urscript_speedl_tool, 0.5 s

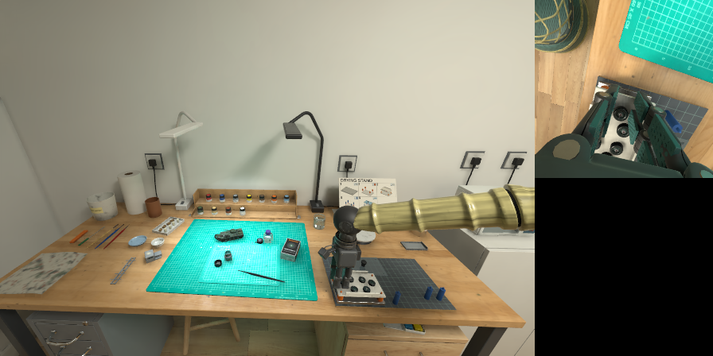R 242 580 519, 1 100 -2, 3 1 100, 26. Base. Camera 646, 0 38 93, 100 0 0

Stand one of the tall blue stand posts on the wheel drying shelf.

speedl(in_tool([-0.007, 0.039, -0.043, 0.00, 0.00, 0.00]), a=5)
rq_move(195)
set_base([0.000, 0.000, 0.000])
